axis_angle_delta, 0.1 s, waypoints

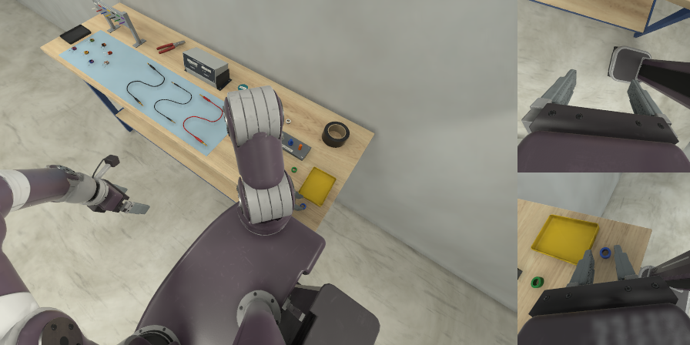R 14 -365 48, -67 -39 -63, -49 87 -2, 38. L 420 -3 232, -5 -24 -97, -100 -4 6, 94. Camera -21 -51 879, 26 -35 -90, -81 -59 0

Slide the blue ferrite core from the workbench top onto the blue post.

right position: -2.0 -1.2 -2.3; rotation: 0.30 -0.15 0.94 0.5
left position: 0.0 0.0 0.0; rotation: -0.16 -0.99 -0.04 0.1
